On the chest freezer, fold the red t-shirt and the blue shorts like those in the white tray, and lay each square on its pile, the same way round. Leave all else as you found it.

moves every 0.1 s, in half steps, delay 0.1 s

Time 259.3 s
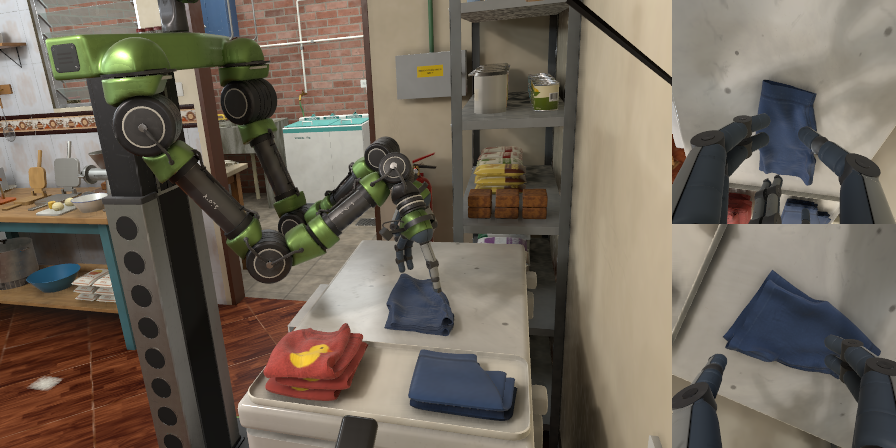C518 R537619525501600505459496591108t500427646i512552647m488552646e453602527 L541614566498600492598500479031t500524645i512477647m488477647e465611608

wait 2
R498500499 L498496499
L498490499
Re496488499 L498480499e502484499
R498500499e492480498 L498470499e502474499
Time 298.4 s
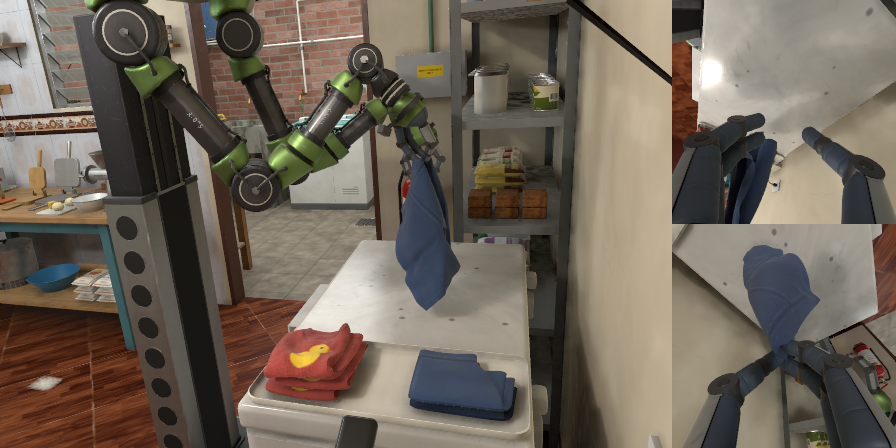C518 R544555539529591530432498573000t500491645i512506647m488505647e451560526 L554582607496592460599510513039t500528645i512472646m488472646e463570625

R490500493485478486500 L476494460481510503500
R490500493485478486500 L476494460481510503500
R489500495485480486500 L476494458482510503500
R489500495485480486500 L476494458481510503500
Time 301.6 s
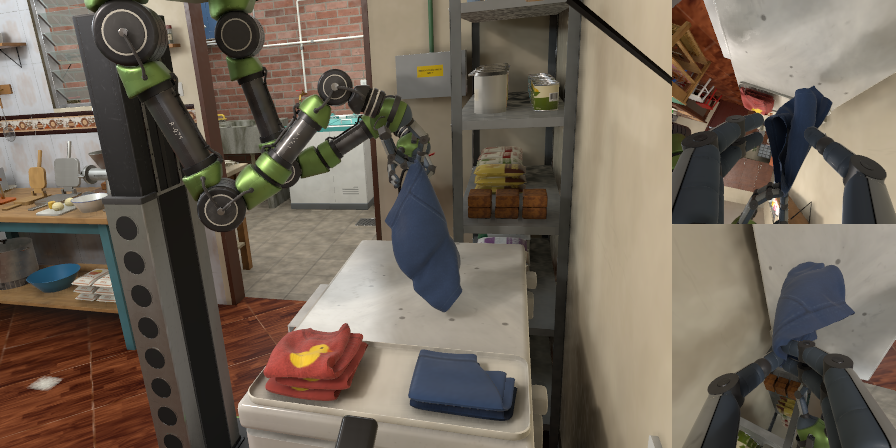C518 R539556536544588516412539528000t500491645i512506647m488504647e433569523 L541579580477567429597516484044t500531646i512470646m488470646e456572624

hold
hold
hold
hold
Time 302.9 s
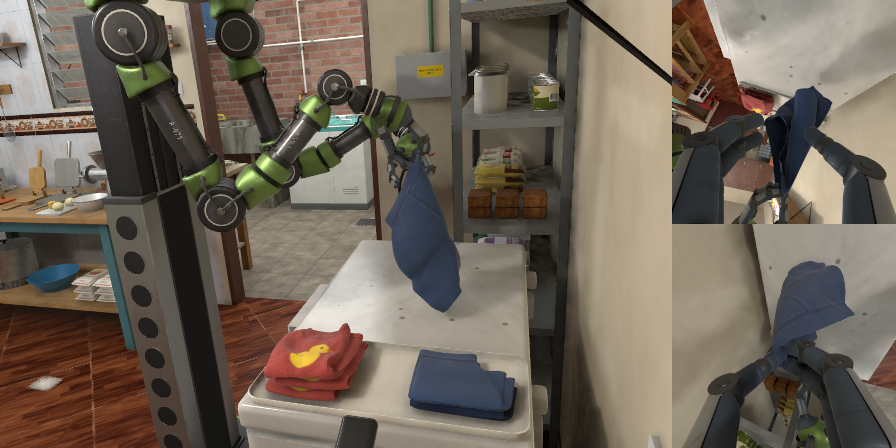C518 R539556536544588516412539528000t500491645i512506647m488504647e433569523 L541579580477567429597516484044t500531646i512470646m488470646e456572624

L490500493498496499500t500494500i500505500m500505500
L483500485497490497500
L475502477495484496500t500494500i500505500m500505500
L469504469495478496500i500505500m500505500
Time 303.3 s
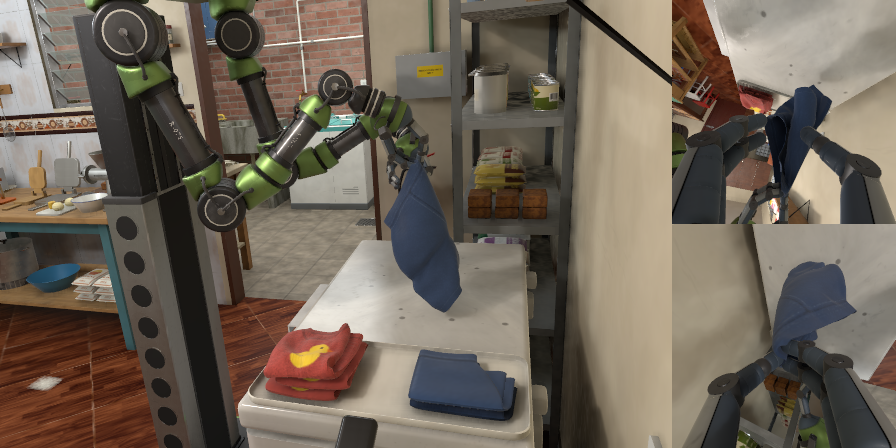C518 R540556536544588516412539528000t500491645i512506647m488504647e433569523 L540579579480566428598515487035t500526646i512474646m488474646e454572623

L463506463493474496500t500494498i500504499m500504499
L461506460493472496500t500499500i500502500m500502500
L462506458491472495500i500501500
L462506458491472495500
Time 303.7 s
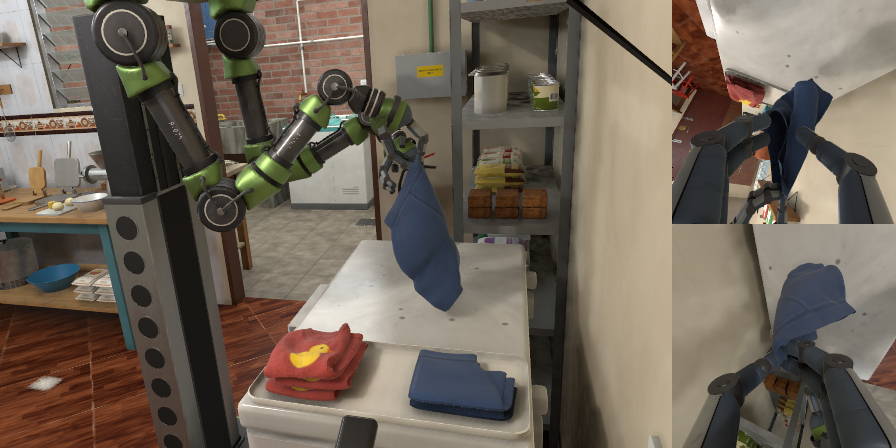C518 R539556536544588516412539528000t500491645i512506647m488504647e433569523 L535580573492564423599513501027t500522645i512478646m488478646e443573623

L462506458491472495500
L460504458491472495500
L459504460493472496500
L459506460491472495500
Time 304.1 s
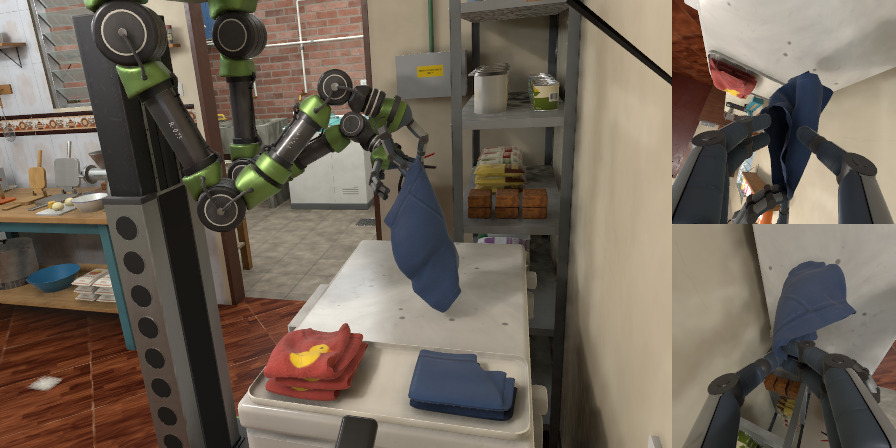C518 R539556536544588516412539528000t500491645i512506647m488504647e433568523 L529581566506560420598511516028t500523646i512478646m488478646e430573625

L461506460491472495500
L462506458491472495500
L462504458491472495500
L463504461493474496500
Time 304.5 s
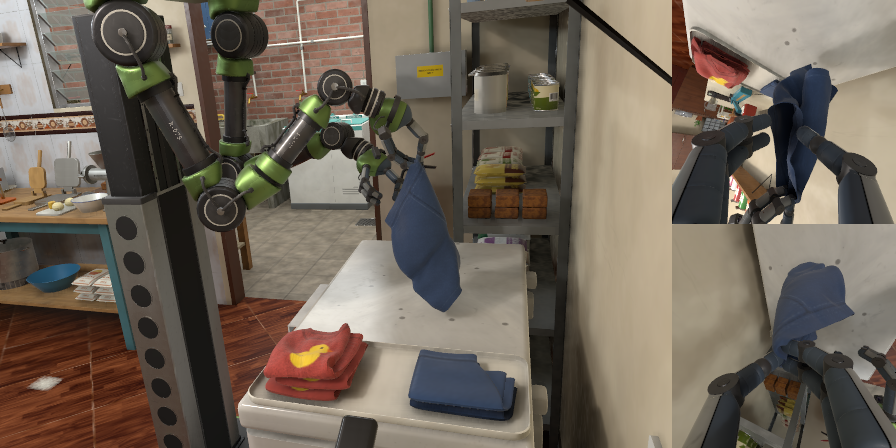C518 R539556536544588516412539528000t500491645i512506647m488504647e433568523 L524582560520556420595510531028t500523646i512478646m488478646e420572630

L468504466493476496500
L474502474494482498500
L482500483494488498500
hold
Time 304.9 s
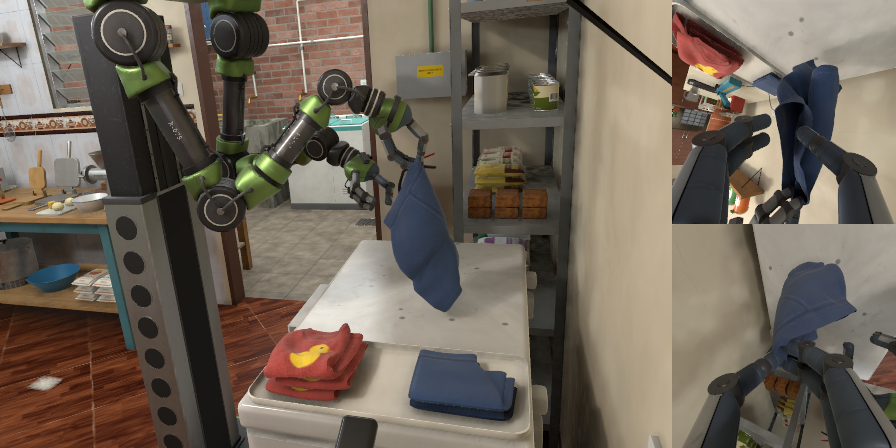C518 R539556536544588516412539528000t500491645i512506647m488504647e433568523 L519583555531553421590510542028t500523646i512478646m488478646e416570638

hold
L497500497500498500500
hold
hold
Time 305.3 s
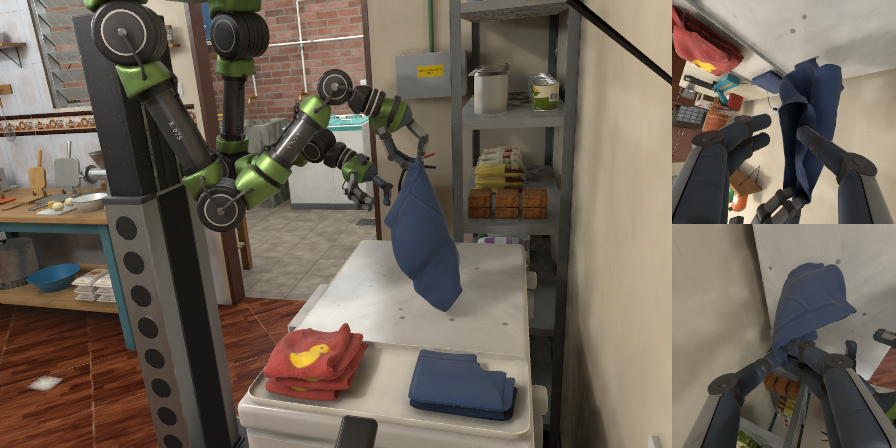C518 R539556536544588516412539528000t500491645i512506647m488504647e433568523 L519583554533552421589510544028t500523646i512478646m488478646e416570639

L498498499
L498498499501500498500
L498498499503502497500
L498500499506504493500
L498502499511506491500
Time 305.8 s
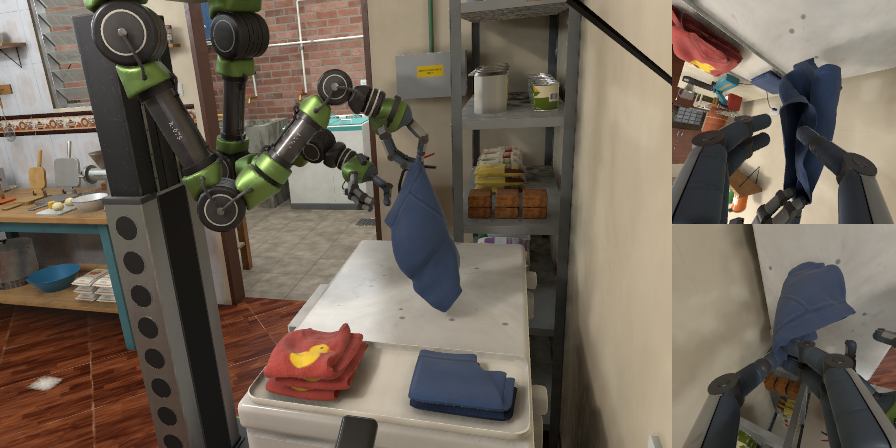C518 R539556536544588516412539528000t500491645i512506647m488504647e433568523 L519583554533553422590509544028t500523646i512478646m488478646e416570639

L501502498516508486500
L501502496520510481500
L501504496523510475500
L501504496526512472500
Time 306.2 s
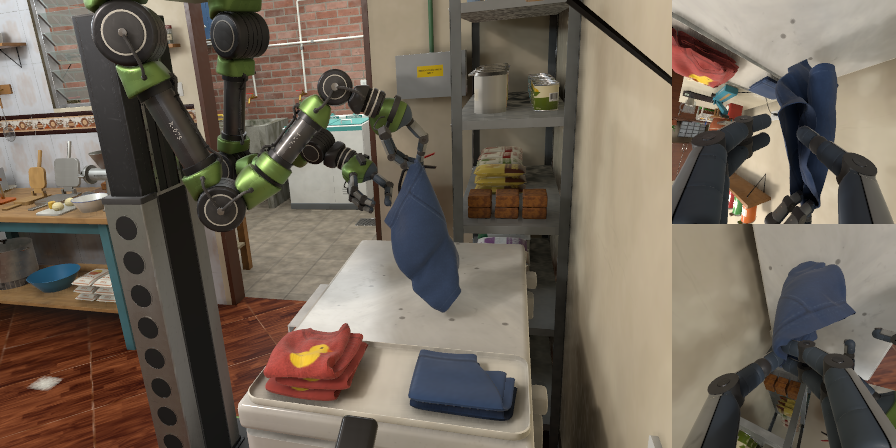C518 R539556536544588516412539528000t500491645i512506647m488504647e433568523 L519583553534557425592498540028t500523646i512478646m488478646e416570639

L501506496528512473500
L502504494528514473500
L502504494528514473500
L502506494529514471500
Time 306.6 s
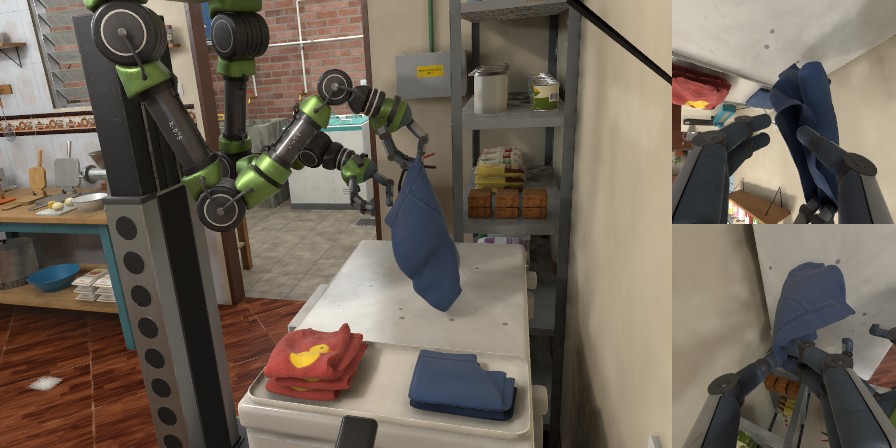C518 R539556536544588516412539528000t500491645i512506647m488504647e433568523 L520585553538562432592478531028t500523646i512478646m488478646e417570640

L501506496529512471500
L499506496528512473500
L499504496528512473500
L500506494530514473500
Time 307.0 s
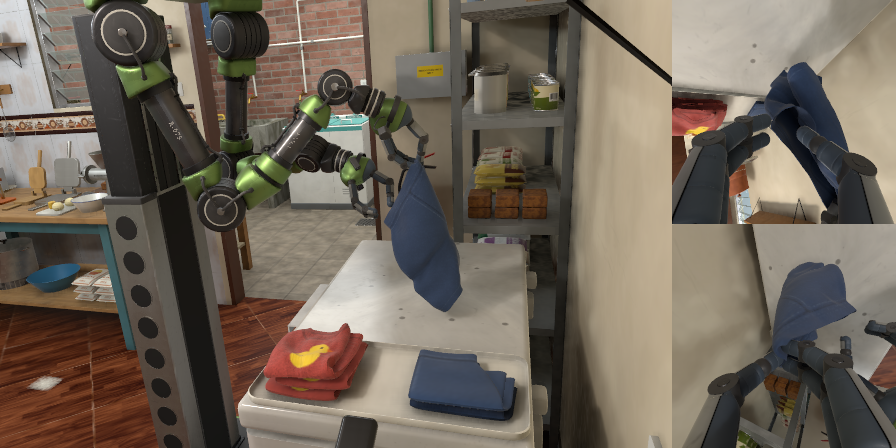C518 R539556535544588516412539528000t500491645i512506647m488504647e433568523 L520586552544566439589459520028t500523646i512478646m488478646e418570641

L502506494531514471500
L502506494528514473500
L501504496528514473500
L499506496528514473500
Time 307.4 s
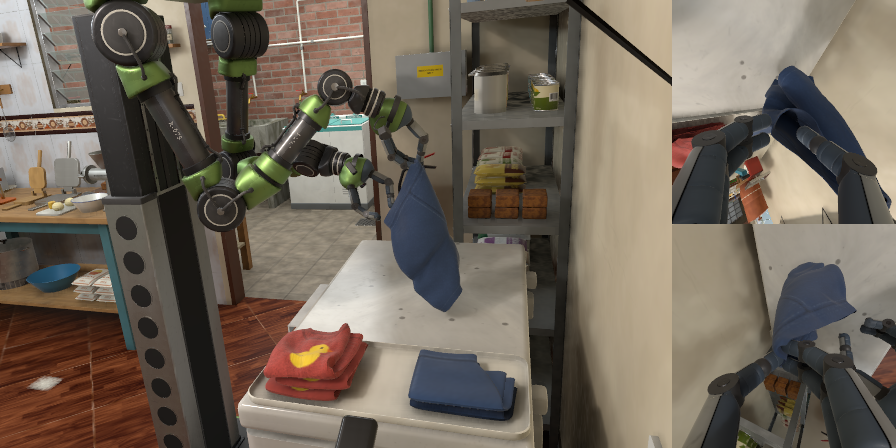C518 R539556535544588516412539528000t500491645i512506647m488504647e433568523 L521587552550569447583444505028t500523646i512478646m488478646e419570642

L499506496528514473500
L499506496528512473500
L501504496526512474500
L499504496522510479500
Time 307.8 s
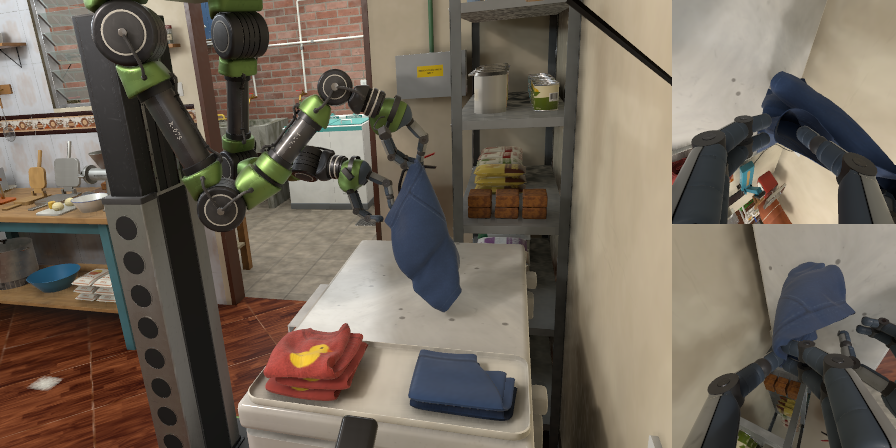C518 R539556536544588516412539528000t500491645i512506647m488504647e433568523 L522588551557568454573432489028t500523646i512478646m488478646e420570643

L501504496517508484500
L499502498511506489500
L499500498507504491500
L498500499
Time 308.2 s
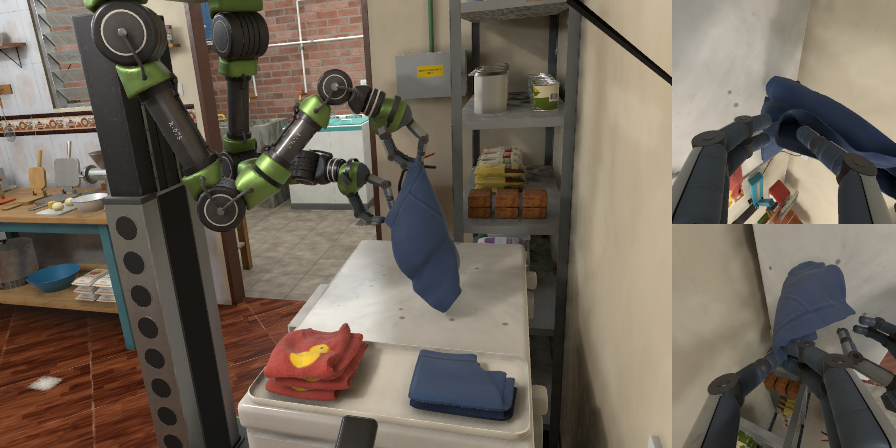C518 R539556535544588516412539528000t500491645i512506647m488504647e433568523 L522589551561567458566428479028t500523646i512478646m488478646e420570643

hold
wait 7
L498500499
L501504496
L504508493
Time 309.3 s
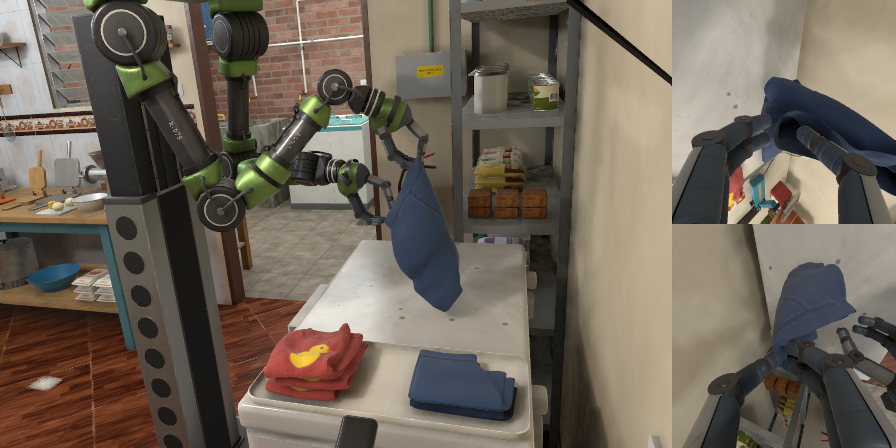C518 R539556535544588516412539528000t500491645i512506647m488504647e433568523 L522589551562567458565427478028t500523646i512478646m488478646e420570643

L507514490
L510516488
L510518486
L512518487
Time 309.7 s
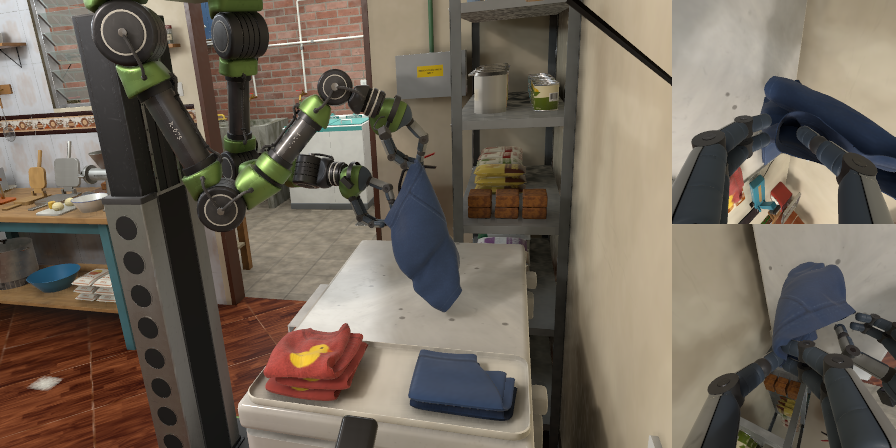C518 R539556535544588516412539528000t500491645i512506647m488504647e433568523 L523591549561567458565427478028t500523646i512478646m488478646e422570642

L510518486
L510518486
L510518486
L510518486
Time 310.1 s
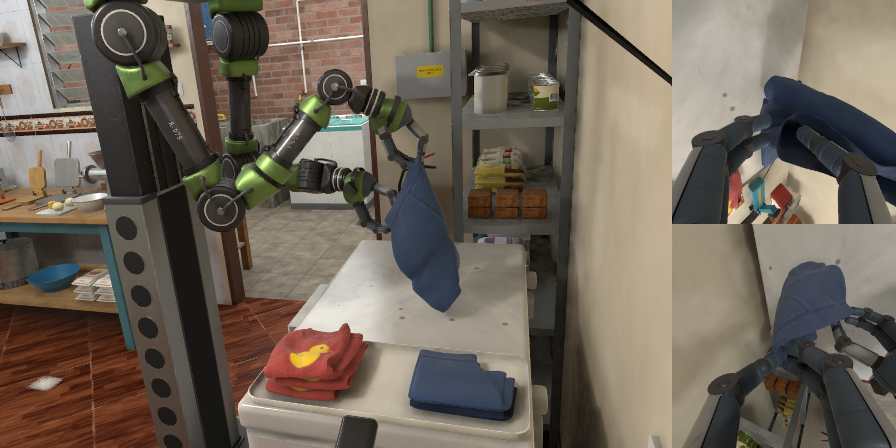C518 R539556535544588516412539528000t500491645i512506647m488504647e433568523 L526594547562567458565427478028t500523646i512478646m488478646e423571640

L512516487
L509514490
L507510491
hold
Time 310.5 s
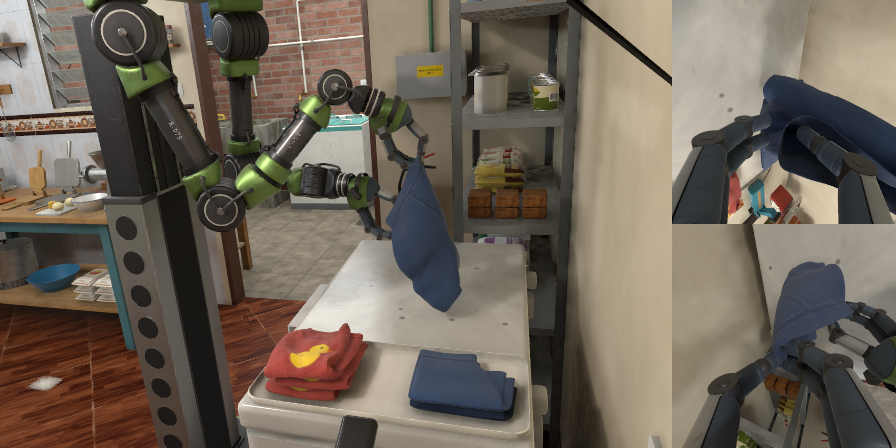C518 R539556535544588516412539528000t500491645i512506647m488504647e433568523 L528597545562567458565427478028t500523646i512478646m488478646e425572637

hold
hold
hold
hold
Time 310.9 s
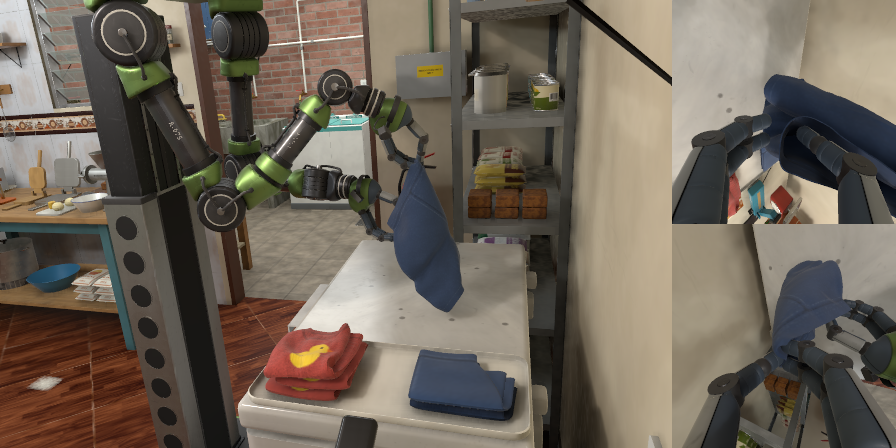C518 R539556535544588516412539528000t500491645i512506647m488504647e433568523 L528598544562567458565427478028t500523646i512478646m488478646e426572637

hold
hold
hold
hold
